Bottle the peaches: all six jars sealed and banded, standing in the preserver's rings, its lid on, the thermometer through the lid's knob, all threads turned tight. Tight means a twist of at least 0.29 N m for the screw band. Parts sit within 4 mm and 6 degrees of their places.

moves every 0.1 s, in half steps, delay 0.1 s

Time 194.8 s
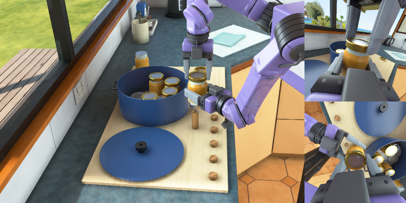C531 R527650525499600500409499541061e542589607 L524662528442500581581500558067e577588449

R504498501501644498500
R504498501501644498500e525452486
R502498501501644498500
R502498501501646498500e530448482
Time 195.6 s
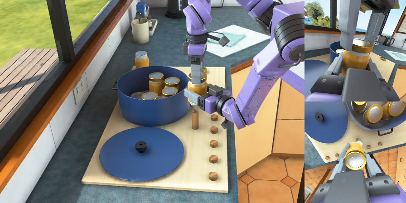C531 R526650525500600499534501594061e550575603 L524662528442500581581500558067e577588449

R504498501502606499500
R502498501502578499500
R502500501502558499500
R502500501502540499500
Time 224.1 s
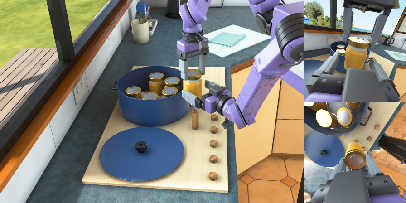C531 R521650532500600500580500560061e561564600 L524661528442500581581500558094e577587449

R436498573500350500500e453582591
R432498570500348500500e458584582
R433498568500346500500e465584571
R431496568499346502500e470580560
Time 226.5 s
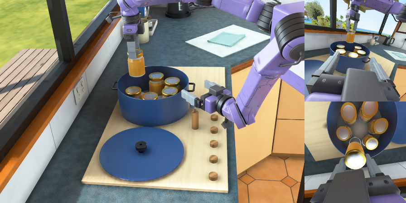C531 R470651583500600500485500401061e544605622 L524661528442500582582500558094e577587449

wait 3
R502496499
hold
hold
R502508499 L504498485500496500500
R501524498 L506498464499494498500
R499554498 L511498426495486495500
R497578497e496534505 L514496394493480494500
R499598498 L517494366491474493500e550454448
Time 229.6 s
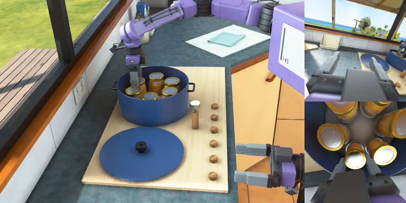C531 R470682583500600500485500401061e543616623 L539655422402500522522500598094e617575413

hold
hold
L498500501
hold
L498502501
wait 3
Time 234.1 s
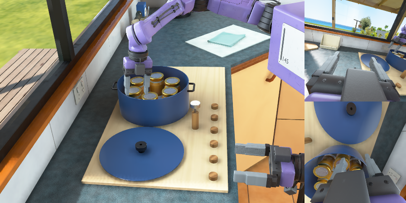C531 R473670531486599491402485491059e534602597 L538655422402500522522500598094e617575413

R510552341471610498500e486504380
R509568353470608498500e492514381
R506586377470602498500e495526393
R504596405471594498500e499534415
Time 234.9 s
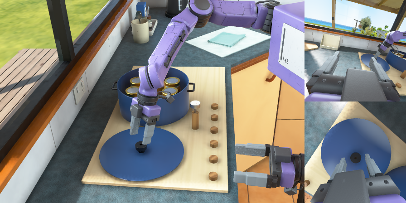C531 R475691496475595484441498581059e532608570 L538655422402500522522500598094e617575413

hold
hold
hold
hold
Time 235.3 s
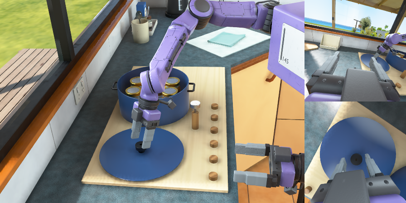C531 R475693496474595483444500583059e532608570 L538655422402500522522500598094e617575413

hold
R498506499
R498514501
R498530501
R499542502
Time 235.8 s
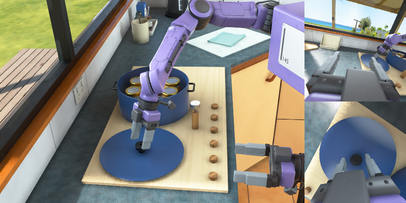C531 R475694496474595483444500583059e532609569 L538655422402500522522500598094e617575413

R499542502
R499534502
hold
R500510500
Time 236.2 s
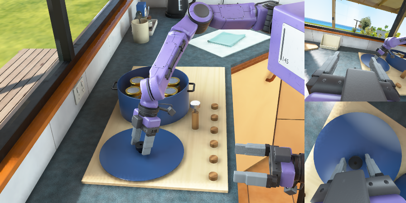C531 R474700496474595483444500583059e531612568 L538655422402500522522500598094e617575413

hold
hold
hold
R500500500500500500469
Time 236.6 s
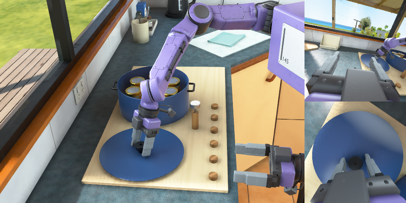C531 R474701496474595483444500583059e531613568 L538655422402500522522500598094e617575413

hold
hold
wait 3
R502488501
R502476501
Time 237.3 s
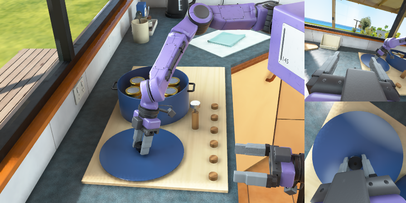C531 R474701496474595483444500583040e531613568 L538655422402500522522500598094e617575413

R500448500
R500420500e503462520
R502388501e506448524
R501370502e507442525
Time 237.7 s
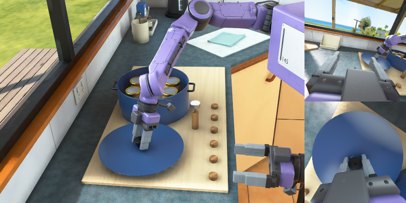C531 R474694496475595483444500583040e532609569 L538655422402500522522500598094e617575413

R501360502e512436522
R501362511e515436527
R508378538e515438550
R514400568
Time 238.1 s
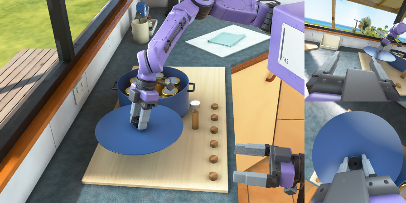C531 R474671497475595483444500583040e534598574 L538655422402500522522500598094e617575413

R517428602
R521454624
R522476635e526478628
R523492640
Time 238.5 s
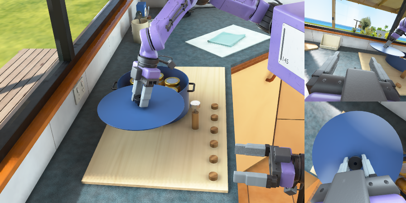C531 R477662515474595483444500583040e537590592 L538655422402500522522500598094e617575413

R523502640
R525506640
R525508638e547520621
R525510640e551532619
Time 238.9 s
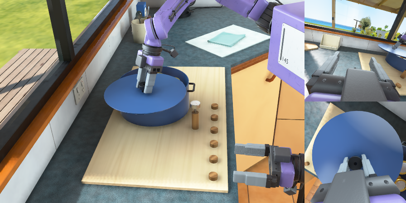C531 R480663537474595483444500583040e543591612 L538655422402500522522500598094e617575413

R525510640
R523512638
R523512625
R521514608
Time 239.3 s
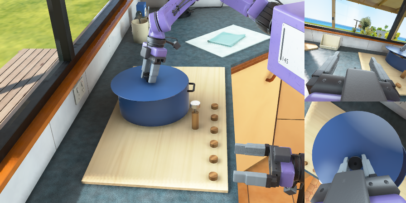C531 R483664556474595482444500583040e550596626 L538655422402500522522500598094e617575413

R517514578
R510514551
R505510526
hold
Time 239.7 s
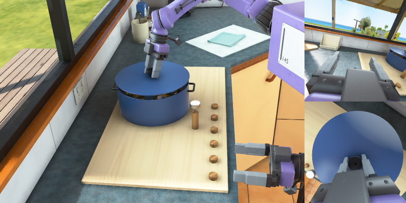C531 R486667569474595483444500583040e559603637 L538655422402500522522500598094e617575413

hold
hold
hold
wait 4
R501502498
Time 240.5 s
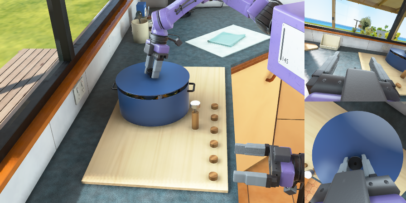C531 R486668569475595483444500583040e559603637 L538655422402500522522500598094e617575413

R500508500
R500516500
R500520500
R502520499
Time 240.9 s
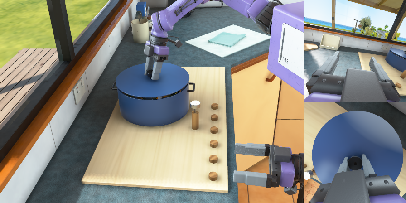C531 R486670569475595483444500583040e559604637 L538655422402500522522500598094e617575413

R502516499
R502510499
hold
hold
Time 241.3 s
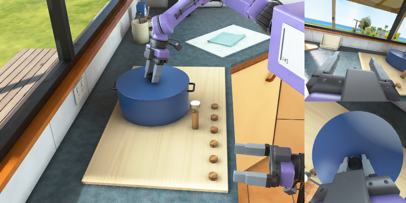C531 R486673569474595483444500583040e558604637 L538655422402500522522500598094e617575413

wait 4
R500496500
hold
hold
hold
R502496501
hold
hold
hold
R500500500500500500520
hold
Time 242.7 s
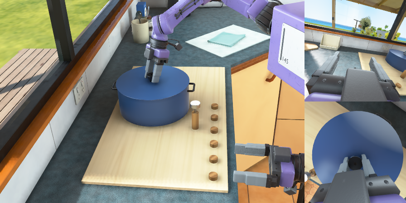C531 R486673569474595483444500583040e558604637 L538655422402500522522500598094e617575413

hold
hold
hold
R500500500
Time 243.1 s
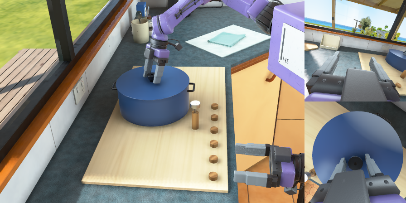C531 R486672569474595483444500583060e558604637 L538655422402500522522500598094e617575413

hold
hold
R502486501
R502472499 L500500500
R510446493501502496500
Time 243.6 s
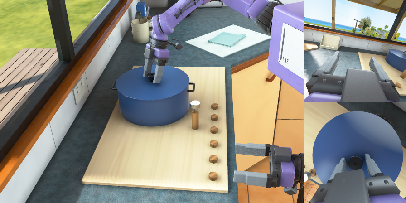C531 R486671569474595483444500583060e558604637 L538655422402500522522500598094e617575413

R523430479502506492495
R550438450506510487500
R577460420509512484500e482444460
R600492396510514480500e471438442
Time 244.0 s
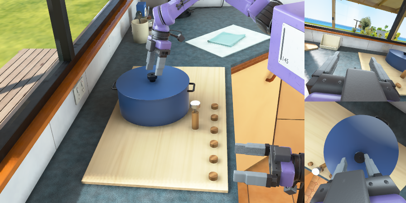C531 R492662563479597486448501585055e558597634 L538655422402500522522500598094e617575413

R613514387510516478500e463436425
R617528381511518476500e457434409
R619534382511518476500e457438396
R613540387510518478500e458446386
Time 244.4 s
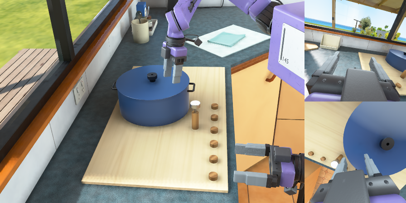C531 R510664545490599494456501590055e551587621 L538655422402500522522500598094e617575413

R604540397510516480500e461460387
R578542422509512484500
R552538450505508489500
R526528476
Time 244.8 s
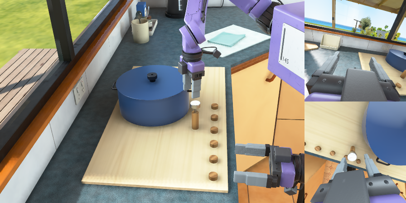C531 R524671531499600500463499593055e546581605 L538655421402500522522500598094e617575413

hold
R502506499
hold
hold
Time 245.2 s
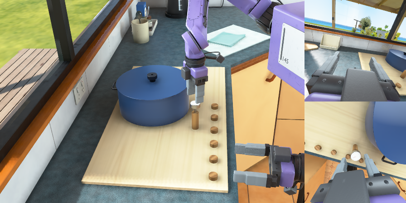C531 R525673530500600500464500593055e545582603 L538655422402500522522500598094e617575413

hold
hold
hold
R501506502
R501516502
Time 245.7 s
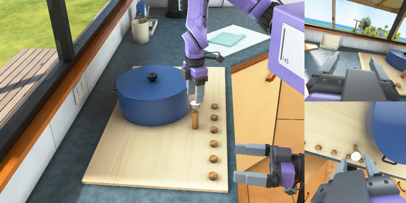C531 R525673530500600500464500593055e545582603 L538655422402500522522500598094e617575413

R501530502
R501542502
R502542501
R502534501e488518492
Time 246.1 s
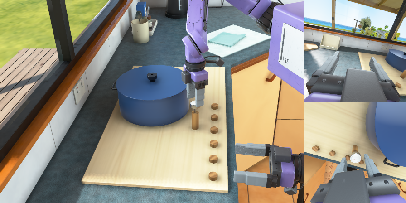C531 R525678530500600500464500593055e544583602 L538655422402500522522500598094e617575413

R500520500
hold
hold
hold
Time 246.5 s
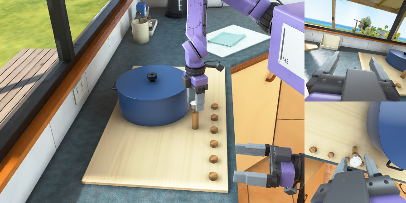C531 R525681530500600500464500593055e543585601 L538655422402500522522500598094e617575413

R500500500500500500470
hold
hold
hold
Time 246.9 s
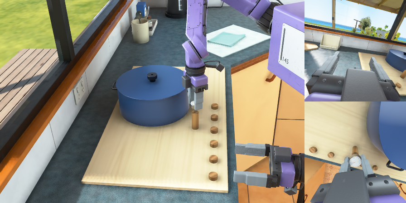C531 R525681530500600500464500593035e543585601 L538655422402500522522500598094e617575413

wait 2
R500486500
R500468500
R500434500
R500402500e531466521
R499374502e540460528
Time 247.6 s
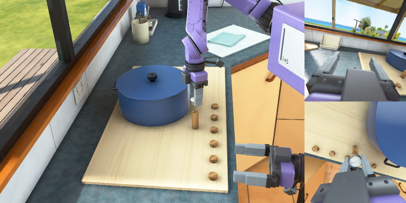C531 R525673530499600500464500593035e545582603 L538655422402500522522500598094e617575413

R496358505e544460529
R484360518e543464531
R467370534e540474534
R447390556e532490540
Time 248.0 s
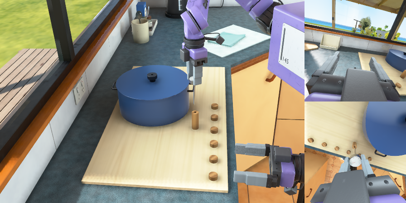C531 R523651532499600500464500593035e552576609 L538655422402500522522500598094e617575413

R426410577e525504544
R409436595e516516546
R398456608e506526543
R391472614e500530537
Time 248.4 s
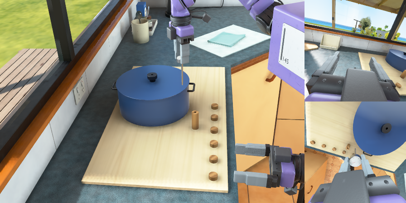C531 R510639545500600499464501593035e556577616 L538655422402500522522500598094e617575413

R390482616e495532532
R394490611e490530522
R405494602e488528513
R426502579e488522507
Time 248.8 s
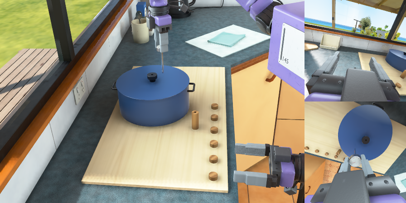C531 R494636563500600499463501593035e555582621 L538655422402500522522500598094e617575413

R449506556e491518504
R470508531
hold
hold
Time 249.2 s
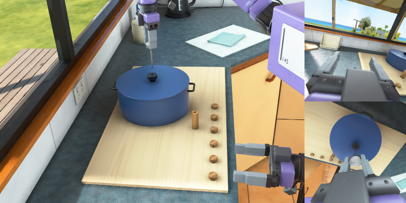C531 R487637570500600500464500593035e554585621 L538655422402500522522500598094e617575413

R500500500
hold
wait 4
R500506500
R498514501
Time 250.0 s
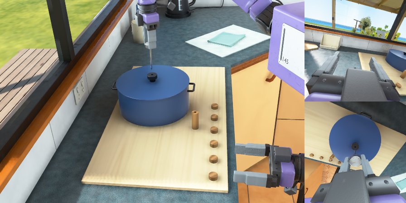C531 R487637570500600500464500593035e554585621 L538655422402500522522500598094e617575413

R498532501
R498546501
R499562502
R500568500
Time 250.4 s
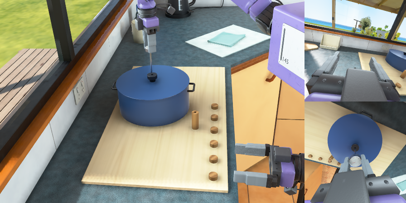C531 R486643570500600500464500593035e553587622 L538655422402500522522500598094e617575413

R502574501e488528511
R502574501e487530509
R502574501e487530509
R502572501
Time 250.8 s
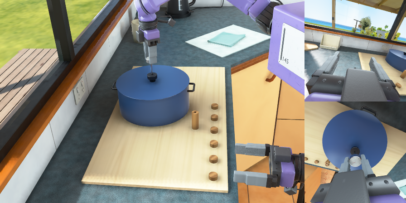C531 R487654570500600500464500593035e551590623 L538655422402500522522500598094e617575413

R502564501
R502552499500500500500
R502538501
R500526500
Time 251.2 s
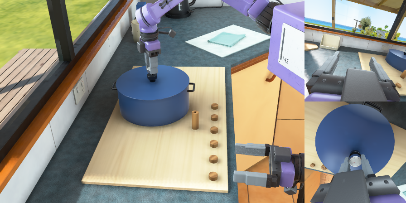C531 R487664570500600500464500593035e550593624 L538655422402500522522500598094e617575413

R500516500
hold
hold
hold
R500502500500500500520
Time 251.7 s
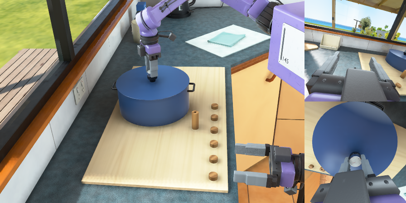C531 R487667570500600500464500593035e549594624 L538655422402500522522500598094e617575413

hold
hold
hold
R502492501
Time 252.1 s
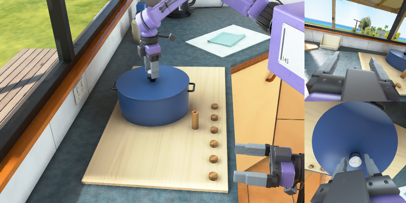C531 R487667570500600500464500593055e549594624 L538655422402500522522500598094e617575413

R502482501
R504464501
R506446500
R520436502500500500539e520484512
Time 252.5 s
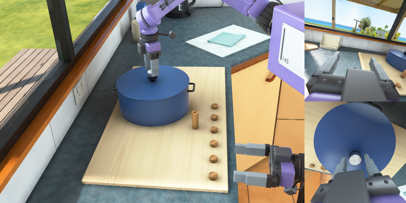C531 R487663570500600500464500593055e550593624 L538655422402500522522500598094e617575413

R541438503e530488525
R569448507e542496543
R592462512e553506557
R608474514e557516562
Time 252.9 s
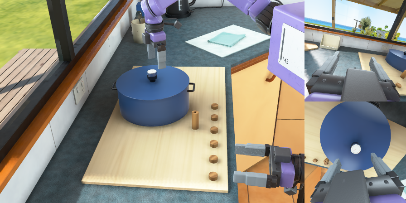C531 R496653571499600500464500593094e556591629 L538655422402500522522500598094e617575413

R613486513e557528562
R601494510e547534553
R577498507e534536541
R551500504
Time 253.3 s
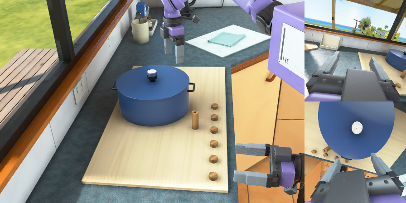C531 R512651573499600500464500593094e564596639 L538655422402500522522500598094e617575413

hold
hold
hold
hold
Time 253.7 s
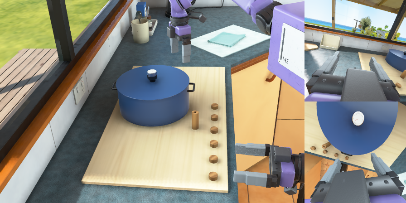C531 R515652573500600500464500593094e566598640 L538655422402500522522500598094e617575413

hold
hold
hold
hold
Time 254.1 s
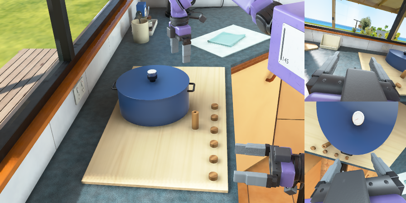C531 R515652573500600500464500593094e566598640 L538655422402500522522500598094e617575413

hold
hold
